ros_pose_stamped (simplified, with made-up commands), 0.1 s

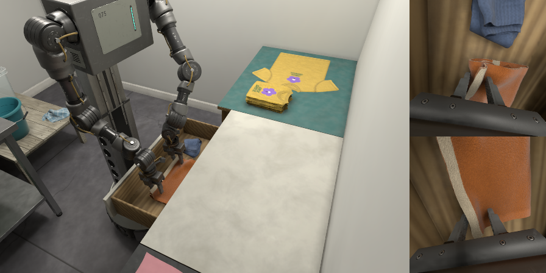R 354 -180 681, 12 3 -99, 98 15 13, 44. L 321 27 680, 13 2 -99, 98 15 13, 35. Base. Camera 1054 -724 1772, -44 60 -67, 82 56 -3
right_pose: {position: {x: 0.3535, y: -0.1804, z: 0.6805}, orientation: {x: 0.651, y: 0.756, z: 0.050, w: 0.039}}
right_gripper: {position: 0.0439}
left_pose: {position: {x: 0.3213, y: 0.0267, z: 0.6802}, orientation: {x: 0.651, y: 0.757, z: 0.049, w: 0.040}}
left_gripper: {position: 0.0348}
base: {forward: 0.0000, left: 0.0000, turn_left: 0.000}

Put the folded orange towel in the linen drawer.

right_pose: {position: {x: 0.3549, y: -0.1798, z: 0.7264}, orientation: {x: 0.651, y: 0.757, z: 0.049, w: 0.038}}
right_gripper: {position: 0.0441}
left_pose: {position: {x: 0.3232, y: 0.0292, z: 0.7271}, orientation: {x: 0.651, y: 0.757, z: 0.049, w: 0.039}}
left_gripper: {position: 0.0437}
base: {forward: -0.0001, left: 0.0000, turn_left: 0.000}
